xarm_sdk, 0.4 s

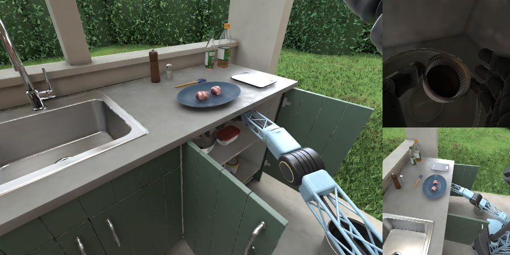R 262 1006 154, -73 56 -38, 54 82 16, 87, tips 0 -49 175, 30 61 178, 0 61 178, -30 53 178. Camera -371 329 764, 55 63 -55, 76 -65 1
arm.set_servo_cartesian([261.8, 1006.4, 153.7, 157.0, -65.5, 167.6])
arm.set_gripper_position(484)
arm.move_thumb(0.0, -49.3, 175.2)
arm.move_index(30.3, 60.7, 178.2)
arm.move_middle(0.0, 60.7, 178.2)
arm.move_ring(-30.3, 52.9, 178.4)

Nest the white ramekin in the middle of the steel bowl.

arm.set_servo_cartesian([259.8, 1004.8, 146.9, 158.0, -63.5, 167.3])
arm.set_gripper_position(401)
arm.move_thumb(0.0, -37.9, 173.7)
arm.move_index(30.3, 61.0, 178.2)
arm.move_middle(0.0, 61.0, 178.2)
arm.move_ring(-30.3, 38.6, 177.3)
